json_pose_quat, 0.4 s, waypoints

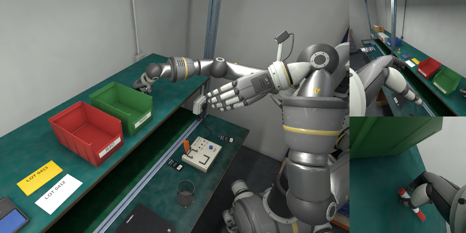R 726 -471 362, -15 -26 -95, 88 -48 0, 7, tips 13 25 105, 13 52 106, 5 37 63, -9 34 55, -18 33 50. L 531 65 704, 33 -69 -65, -90 -43 0, 81, tips 13 10 103, 18 -89 104, 3 -89 105, -11 -90 102, -24 -88 86. Camera 751 501 1006, -16 -76 -64, -98 20 1
{"right": {"position": [0.726, -0.471, 0.362], "rotation": [0.077, 0.851, 0.502, -0.133], "gripper": 0.007, "thumb": [0.013, 0.025, 0.105], "index": [0.013, 0.052, 0.106], "middle": [0.005, 0.037, 0.063], "ring": [-0.009, 0.034, 0.055], "little": [-0.018, 0.033, 0.050]}, "left": {"position": [0.531, 0.065, 0.704], "rotation": [0.223, 0.767, -0.486, 0.354], "gripper": 0.081, "thumb": [0.013, 0.010, 0.103], "index": [0.018, -0.089, 0.104], "middle": [0.003, -0.089, 0.105], "ring": [-0.011, -0.090, 0.102], "little": [-0.024, -0.088, 0.086]}}

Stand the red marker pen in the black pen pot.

{"right": {"position": [0.727, -0.472, 0.409], "gripper": 0.000, "thumb": [0.014, 0.037, 0.101], "index": [0.015, 0.041, 0.101], "middle": [0.005, 0.037, 0.060], "ring": [-0.009, 0.034, 0.053], "little": [-0.017, 0.034, 0.048]}, "left": {"rotation": [0.222, 0.768, -0.485, 0.355]}}
